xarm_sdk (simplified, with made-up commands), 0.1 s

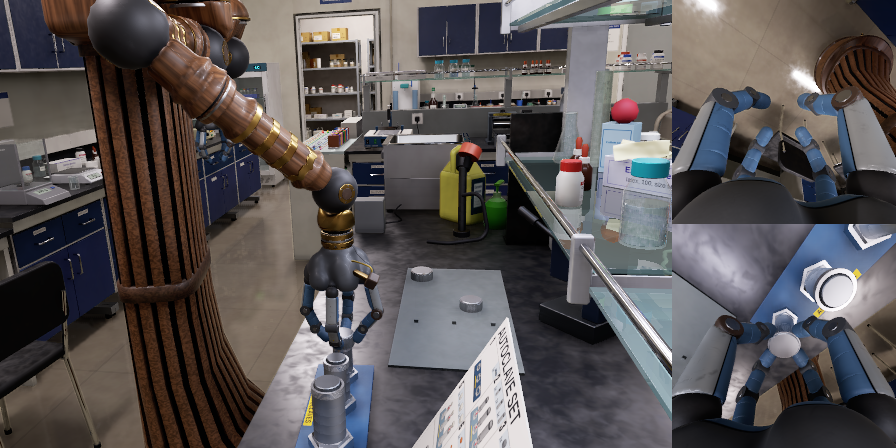R 351 -568 110, 0 0 -100, -96 29 0, 39, tips 0 -29 178, 29 0 178, 0 30 178, -30 1 178. L -56 636 284, 0 0 -100, 90 -43 0, 60, tips 0 40 179, 39 0 178, 0 -39 178, -39 0 178. Base. Camera 307 -1538 606, 4 96 -27, 100 -6 -4
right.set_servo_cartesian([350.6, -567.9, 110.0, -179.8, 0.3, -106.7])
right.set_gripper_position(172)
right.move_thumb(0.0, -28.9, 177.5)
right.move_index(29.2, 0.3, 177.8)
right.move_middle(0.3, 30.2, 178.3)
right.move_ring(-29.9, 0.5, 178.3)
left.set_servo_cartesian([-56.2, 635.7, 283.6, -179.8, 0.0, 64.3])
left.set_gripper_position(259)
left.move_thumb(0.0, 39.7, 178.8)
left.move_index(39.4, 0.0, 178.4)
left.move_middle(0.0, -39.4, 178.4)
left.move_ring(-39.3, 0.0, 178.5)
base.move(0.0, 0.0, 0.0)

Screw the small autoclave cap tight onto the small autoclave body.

right.set_servo_cartesian([350.0, -567.4, 107.6, -179.9, -0.1, -132.2])
right.set_gripper_position(106)
right.move_thumb(0.0, -2.1, 161.4)
right.move_index(-8.9, -0.4, 152.8)
right.move_middle(0.0, -11.3, 151.6)
right.move_ring(11.2, 0.0, 150.8)
left.set_servo_cartesian([-56.2, 635.4, 283.9, -179.8, 0.0, 64.3])
left.set_gripper_position(258)
left.move_thumb(0.0, 39.5, 178.4)
left.move_index(39.8, 0.0, 178.6)
left.move_middle(0.0, -39.8, 178.6)
left.move_ring(-39.7, 0.0, 178.6)
